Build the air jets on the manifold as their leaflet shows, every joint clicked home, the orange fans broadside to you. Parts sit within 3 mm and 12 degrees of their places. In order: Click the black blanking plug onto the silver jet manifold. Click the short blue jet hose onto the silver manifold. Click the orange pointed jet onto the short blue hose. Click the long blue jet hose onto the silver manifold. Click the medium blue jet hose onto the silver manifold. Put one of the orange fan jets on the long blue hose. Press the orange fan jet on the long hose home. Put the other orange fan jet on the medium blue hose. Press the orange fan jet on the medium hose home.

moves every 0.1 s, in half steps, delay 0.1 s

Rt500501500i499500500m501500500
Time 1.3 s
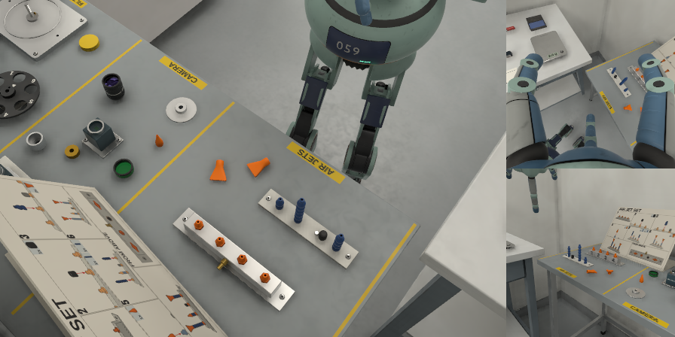C560 R552626391529555422408538492142t500418647i571541647m429541647e594552487

R498506493504498498500t500512500i490494500m510494500
R495514484512494494500
R491524473520492490500t500510499i491495499m509495499
R487532465524490488500t500507499i491495499m509495499
R485540458527488491500t500506500i490495500m510495500
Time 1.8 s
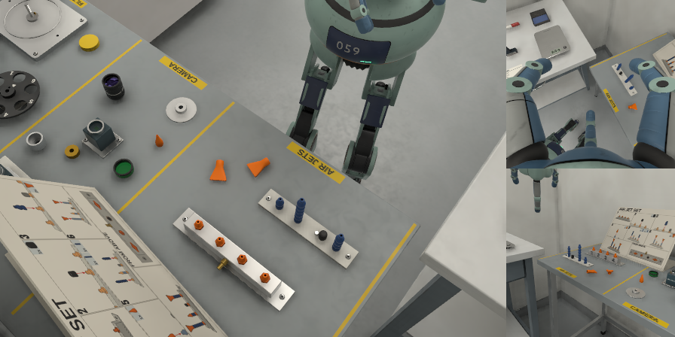C560 R551631386537563432411544492118t500432646i558533647m442533647e582549479

R484544452529488492500t500505500i490494500m510494500
R483548447529490495500t500506500i489494500m511494500
R483550441530490498500t500507500i490494500m510494500
R481554437530490500500t500508500i490494500m510494500
R479560433529492505500t500509500i490494500m510494500
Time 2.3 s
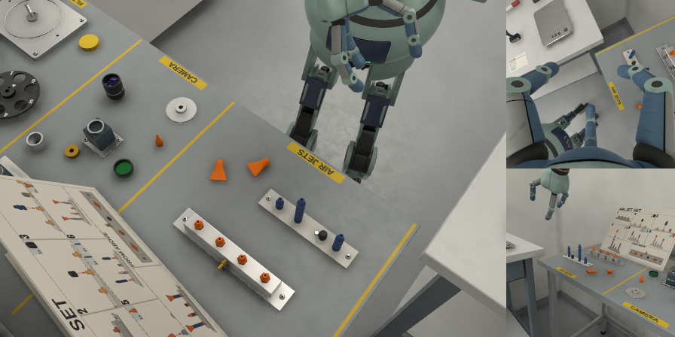C560 R546645371546578457413550497087t500443647i542525647m458525647e561550456

R478560430527494508500t500509500i490494500m510494500
R480562431525494510500t500509500i490494500m510494500
R480562431523496513500t500511500i490494500m510494500
R480562431522498517500t500512500i489494500m511494500
R481562432520500520500t500512500i489494500m511494500
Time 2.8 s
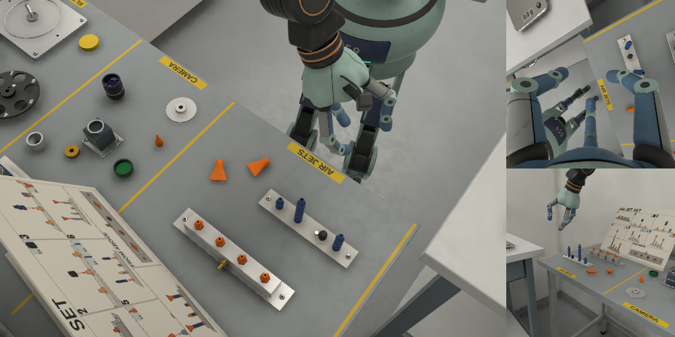C560 R540662353539590480409540504053t500459647i527516647m473516647e550561431

R481564432518502522500t500512500i495497500m505497500
R482564435516504525500t500512500i495497500m505497500
R484562439514506528500t500512500
R488558447512506530500t500507497i488493495m512493495
R490552457511506529500t500504500i499499500m501499500
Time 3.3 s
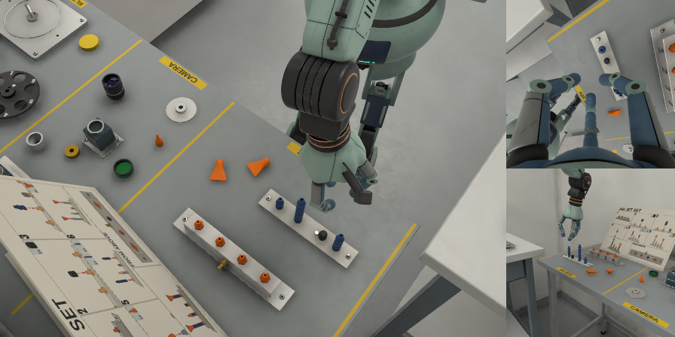C560 R535678337519598494403520511030t500476647i519511647m481511647e548573414

R492542468509508527500t500508497i489494495m511494495
R495532481506506522500t500516493i482490489m518490489
R499522492505504514500t500499501i504503502m495503502
R501514498t500493504i511506505m489506505
R499506502499500502500
